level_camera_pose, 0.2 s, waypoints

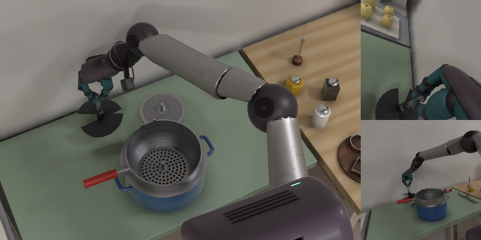R -196 1210 879, -5 100 0, -100 -5 1, 4, tips 15 35 124, 24 53 126, 6 55 125, -9 41 59, -22 40 54. Camera 1364, 1 83 56, 100 -1 0
R451803470495600500400495501004t500500500i500500500m500500500r500500500l500500500

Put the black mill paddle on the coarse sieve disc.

R460782463495600500400495495000t501508498i499494498m500498499r499502497l500501498
